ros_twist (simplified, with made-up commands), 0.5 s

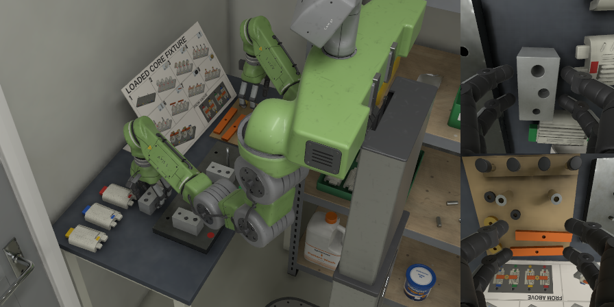R 391 -378 142, 0 0 -100, -1 100 0, 60, tips 18 -38 146, 18 38 147, -18 39 147, -18 -38 147. L 528 39 31, 0 0 -100, 100 -4 0, 51, tips 19 33 146, 18 -34 146, -18 -34 147, -18 34 146. Base. Camera -235 961 1355, 34 -63 -70, -89 -46 -2

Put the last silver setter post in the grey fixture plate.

right_twist: {linear: {x: 0.000, y: 0.000, z: 0.000}, angular: {x: 0.00, y: 0.00, z: 0.00}}
right_gripper: {position: 0.061}
right_thumb: {thumb_x: 0.000, thumb_y: 0.000, thumb_z: 0.000}
right_index: {index_x: 0.000, index_y: 0.000, index_z: 0.000}
right_middle: {middle_x: 0.000, middle_y: 0.000, middle_z: 0.000}
right_ring: {ring_x: 0.000, ring_y: 0.000, ring_z: 0.000}
left_twist: {linear: {x: -0.001, y: 0.001, z: -0.003}, angular: {x: 0.00, y: 0.00, z: 0.00}}
left_gripper: {position: 0.037}
left_thumb: {thumb_x: 0.000, thumb_y: -0.002, thumb_z: 0.000}
left_index: {index_x: 0.000, index_y: 0.014, index_z: 0.000}
left_middle: {middle_x: 0.000, middle_y: 0.014, middle_z: 0.000}
left_ring: {ring_x: 0.000, ring_y: -0.014, ring_z: 0.000}
cmd_vel: {linear: {x: 0.000, y: 0.000}, angular: {z: 0.000}}
